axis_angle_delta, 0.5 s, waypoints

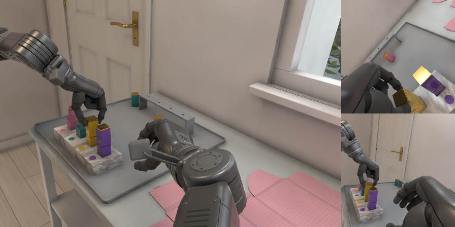R 431 -185 158, -9 71 -70, 66 57 50, 36, tips 15 21 124, 21 72 125, 4 72 125, -12 73 122, -28 75 109. L 459 76 112, 3 6 -100, -98 20 -2, 11, tips 20 -28 124, 21 -64 126, 7 -45 62, -10 -43 56, -22 -42 51. Base. Camera 149 -551 472, 62 65 -44, 74 -68 5

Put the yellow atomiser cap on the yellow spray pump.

right position: 0.0 0.0 0.1; rotation: -0.12 -0.03 -0.99 0.5; gripper: 3.7; thumb: 0.0 0.0 0.0; index: 0.0 0.0 0.0; middle: 0.0 0.0 0.0; ring: 0.0 0.0 0.0; little: 0.0 0.0 0.0
left position: 0.0 -0.1 0.1; rotation: -0.49 0.17 -0.86 0.1; gripper: 1.5; thumb: 0.1 0.2 0.0; index: -0.6 -0.3 0.0; middle: 0.0 0.0 0.1; ring: 0.0 0.1 0.0; little: 0.0 0.0 0.0
base: 0.0 0.0 0.0
